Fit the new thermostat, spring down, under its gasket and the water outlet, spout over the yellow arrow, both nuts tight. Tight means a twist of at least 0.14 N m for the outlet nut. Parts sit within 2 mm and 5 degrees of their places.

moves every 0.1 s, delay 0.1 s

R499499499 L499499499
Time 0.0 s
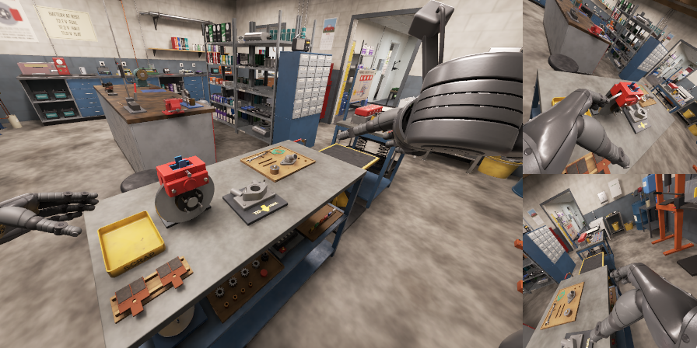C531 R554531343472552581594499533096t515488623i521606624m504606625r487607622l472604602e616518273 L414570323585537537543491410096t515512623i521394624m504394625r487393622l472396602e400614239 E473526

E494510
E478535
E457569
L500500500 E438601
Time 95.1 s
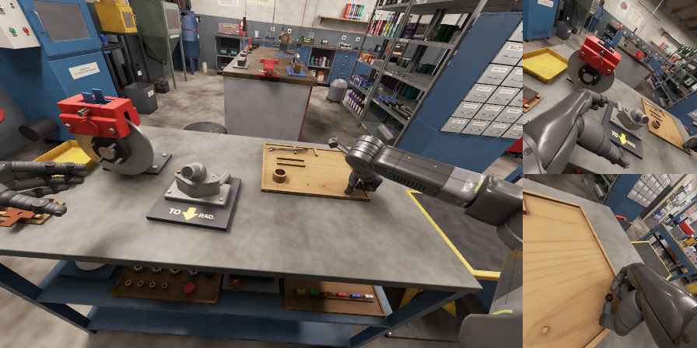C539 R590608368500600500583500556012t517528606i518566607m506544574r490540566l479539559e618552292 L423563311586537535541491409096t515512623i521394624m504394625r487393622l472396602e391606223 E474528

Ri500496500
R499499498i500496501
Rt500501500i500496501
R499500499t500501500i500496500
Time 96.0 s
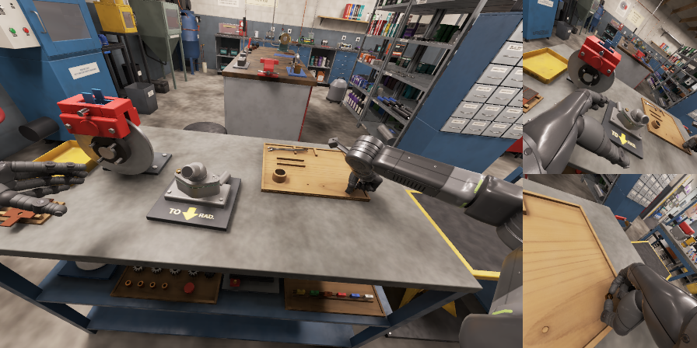C539 R590608368500600500583500556002t517534606i518558607m506544573r490540565l479539558e618552292 L423563311586537535541491409096t515512623i521394624m504394625r487393622l472396602e391606223 E474528

Rm500500497r500500497l501501497
Ri501496499m500500497r500500497l501500497
Rm500500497l500500498
Rm500500497r500500497l500500498
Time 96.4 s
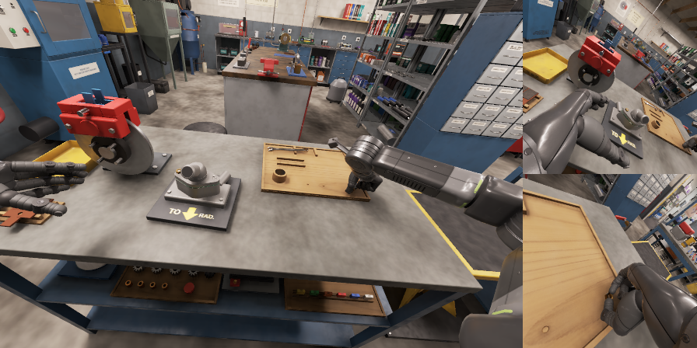C539 R590608368500600500583500556002t518534605i518558607m506544569r491540561l479539555e618552292 L423563311586537535541491409096t515512623i521394624m504394625r487393622l472396602e391606223 E474528

R500498499
R500494499t500503499m500500497r499501498l500501499
R500490499
R499484499
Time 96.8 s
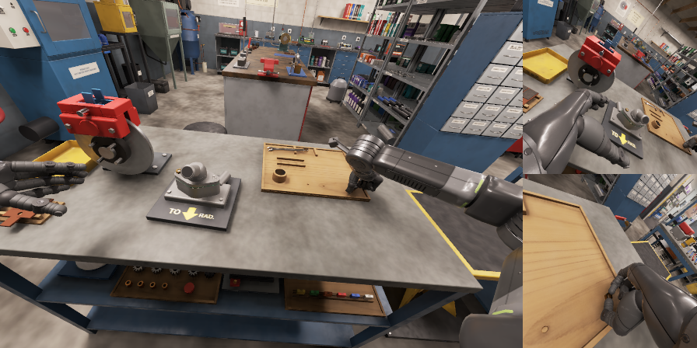C539 R590607368500600500583500556002t518534606i519558608m506544566r490540559l479540553e618552291 L423563311586537535541491409096t515512623i521394624m504394625r487393622l472396602e391606223 E474528

R499481499m500501499r500501499l500501499
R499481499
R500485498
R500490499
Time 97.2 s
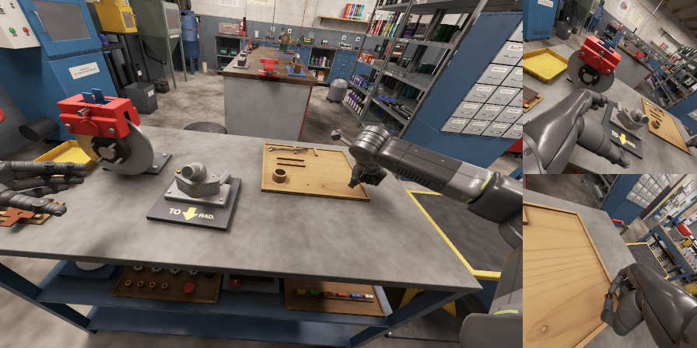C539 R590601368500600500583500556002t518534606i519558608m506545564r490541558l478541552e618551291 L423563311586537535541491409096t515512623i521394624m504394625r487393622l472396602e391606223 E474528

hold
hold
hold
R483497496500497500500
R465495493500493500500
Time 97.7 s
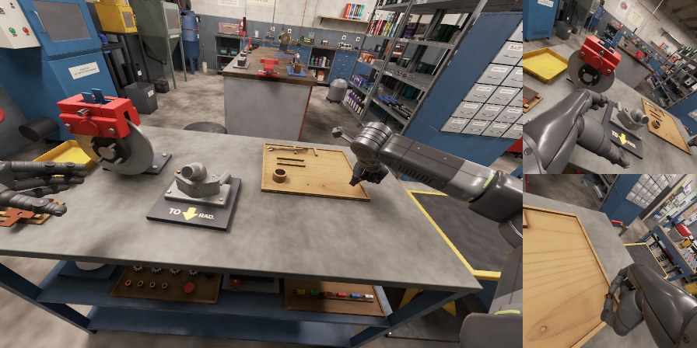C539 R590600368500600500583500556002t518534606i519558608m506545564r490541558l478541552e618551291 L423563311586537535541491409096t515512623i521394624m504394625r487393622l472396602e391606223 E474528

R449492490500490500500
R445489489500489500500e483489519
R441487488500488500500e479486521
R441485488500488500500e476485522
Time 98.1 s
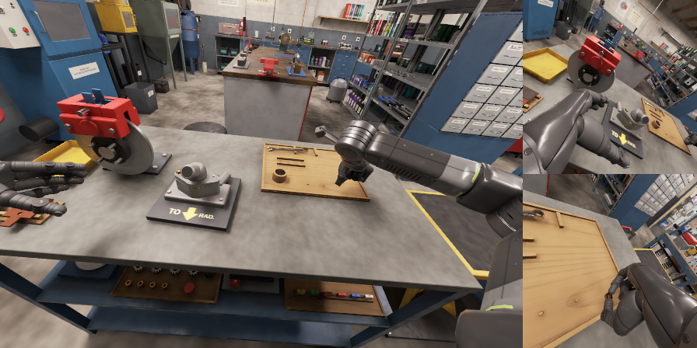C539 R570597365500600500575500566002t518534606i519558608m506545564r490541558l478541552e612547299 L423563311586537535541491409096t515512623i521394624m504394625r487393622l472396602e391606223 E474528

R442485488500488500500e474485522
R441484489500487500500e472485522
R442484489500487500500e470485521
R442483489499488500500e466485521
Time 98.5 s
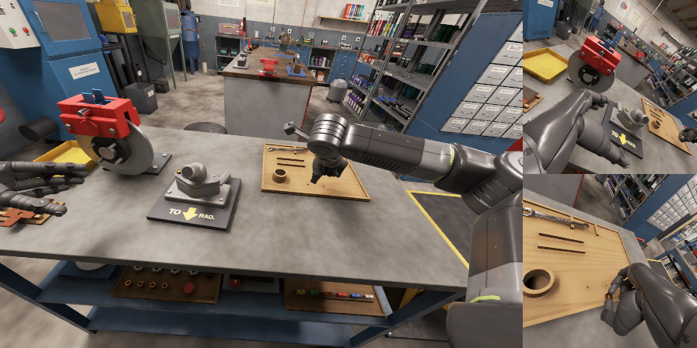C539 R550592362500600500564499577002t518534606i519558608m506545564r490541558l478541552e604543305 L423563311586537535541491409096t515512623i521394624m504394625r487393622l472396602e391606223 E474528

R443483489500488501500e464485519
R442484489500488501500e463485518
R442485488500487501500e461486516
R442485489500487500500e459487515
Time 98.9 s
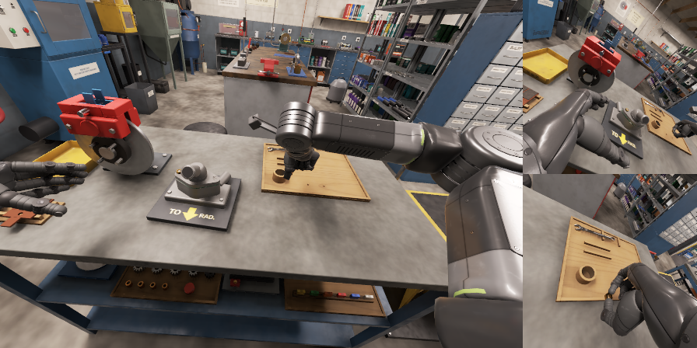C539 R527586358500600500550500586002t518534606i519558608m506545564r490541558l478541552e591537313 L423564311586537535541491409096t515512623i521394624m504394625r487393622l472396602e391606223 E474528

R443486489500487500500e458488512
R442487489500487500500e457489511
R442488489500486500500e456489508
R442491489500485501500
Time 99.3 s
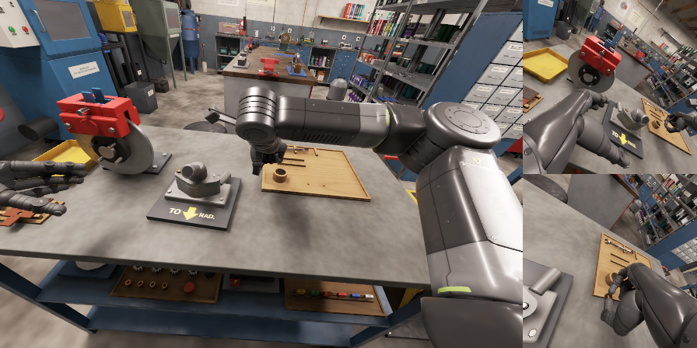C539 R501580353501600500532500595002t518534606i519558608m506545564r490541558l478541552e570530319 L423563311586537535541491409096t515512623i521394624m504394625r487393622l472396602e391606223 E474528

R446496489500486501500
R452503490500487501500
R466510493500491500500
R480514496
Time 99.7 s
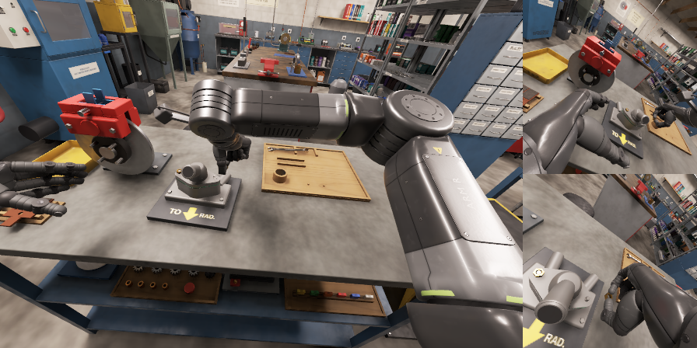C539 R483580350501600500516500599002t518534606i519558608m506545564r490541558l478541552e558530321 L423564311586537535541491409096t515512623i521394624m504394625r487393622l472396602e391606223 E474528

R493511498
hold
R501499499
hold
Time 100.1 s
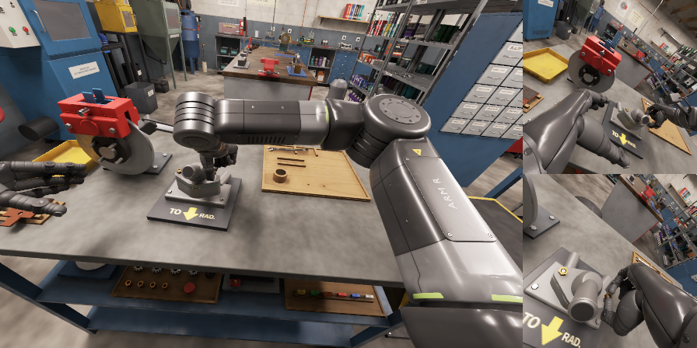C539 R477584349501600500512500599002t518534606i519558608m506545564r490541558l478541552e554532322 L423563311586537535541491409096t515512623i521394624m504394625r487393622l472396602e391606223 E474528

hold
hold
hold
R502500500
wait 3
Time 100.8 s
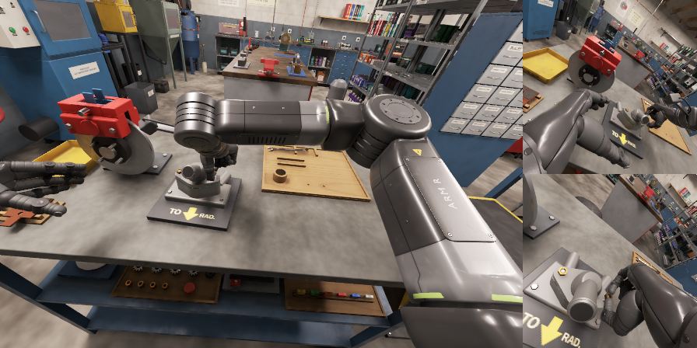C539 R477584350501600500512500599002t518534606i519558608m506545564r490541558l478541552e554532322 L423563311586537535541491409096t515512623i521394624m504394625r487393622l472396602e391606223 E474528

R503501499501500501500
R504502498
hold
R502500499
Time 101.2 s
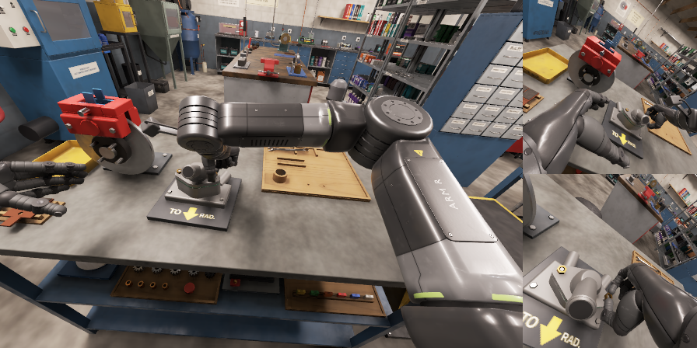C539 R478585349500600500512500599002t518534606i519558608m506545564r490541558l478541552e555533322 L423563311586537535541491409096t515512623i521394624m504394625r487393622l472396602e391606223 E474528

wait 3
R500499499
R499500499500501499500
R499501499
R500502499
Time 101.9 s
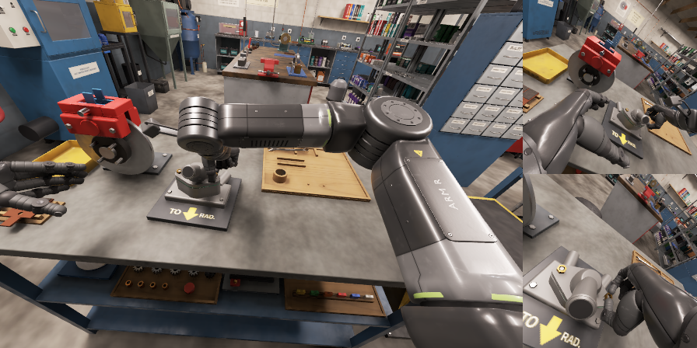C539 R478585349500600500513500599002t518534606i519558608m506545564r490541558l478541552e554533322 L423563311586537535541491409096t515512623i521394624m504394625r487393622l472396602e391606223 E474528

hold
R501501499
R501501499
hold
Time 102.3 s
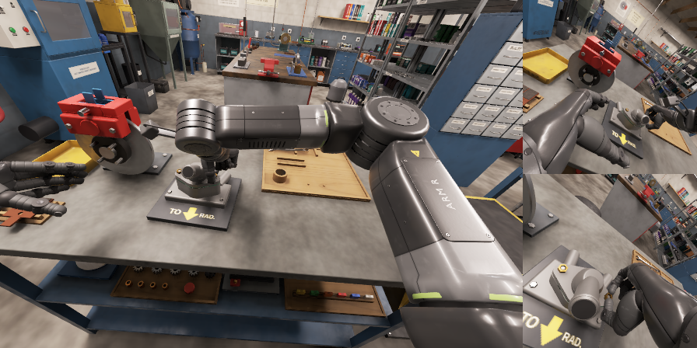C539 R478586349501600500513499599002t518534606i519558608m506545564r490541558l478541552e554533322 L423563311586537535541491409096t515512623i521394624m504394625r487393622l472396602e391606223 E474528

Rt500503500i500495498r500501499
hold
hold
Rt500501500i500497499
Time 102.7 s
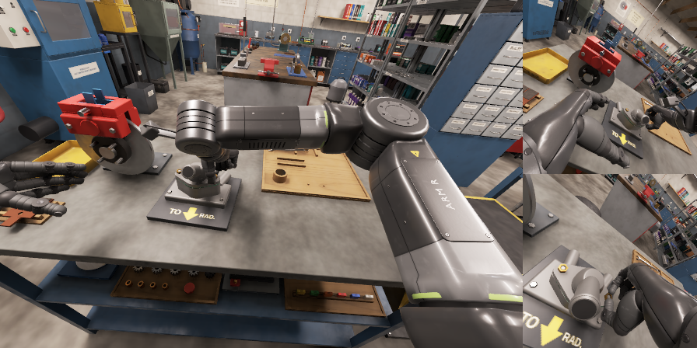C539 R478586349501600500513499599002t518534606i518558608m506545564r490542557l478541552e554533322 L423563311586537535541491409096t515512623i521394624m504394625r487393622l472396602e391606223 E474528

Rt500500499i501500500r500499500
Rt500499500i500501500
Rt500498500i500502500
Rt500497501i499503500
Rt500497500
Rt500499500i500503500m500500501r500500501l500500501
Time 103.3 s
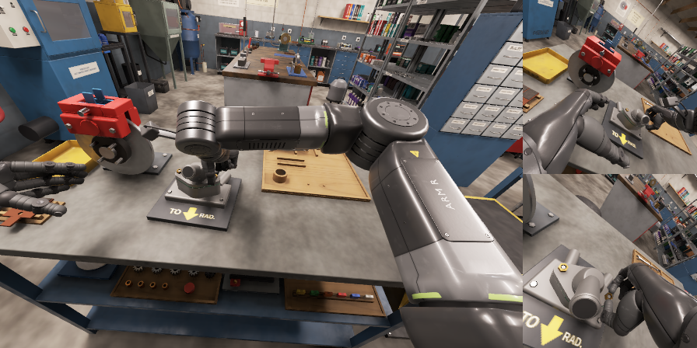C539 R478587349501600500513500599006t518532606i518561608m506545564r490541557l478541552e554533322 L423564311586537535541491409096t515512623i521394624m504394625r487393622l472396602e391606223 E474528

Rm500499505r500499504l500499504
R502499499m500499507l500499503
R505500499502499500500m500499507l500500503
R507501498504499500500r500500502l500500503
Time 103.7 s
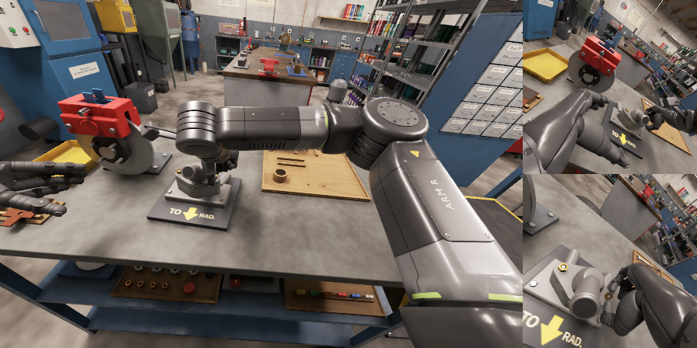C539 R478587349501600501513499599007t518531606i518563608m506543570r490540561l478540555e554533322 L423563311586537535541491409096t515512623i521394624m504394625r487393622l472396602e391606223 E474528

R507501498505499500500m500500503r500500502l500500502
R506501498r500500502l500500502
Rr500500502
Rr500500502l501500501
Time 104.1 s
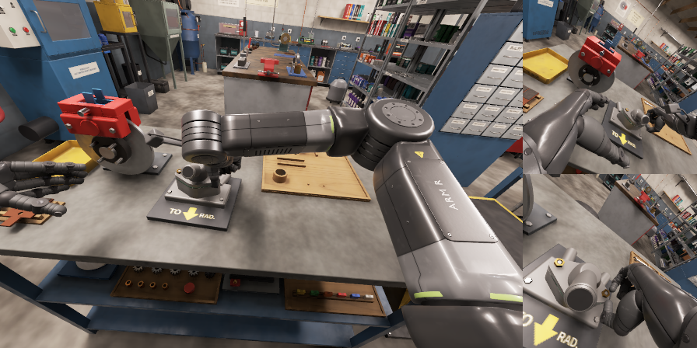C539 R480587349501600506512494599007t518531606i518563608m506543574r490540563l478540558e556534322 L423563311586537535541491409096t515512623i521394624m504394625r487393622l472396602e391606223 E474528

Rr500500502
Rr500500502l501499501
R500498500
R499498504501501500500
R497498508
R492499507
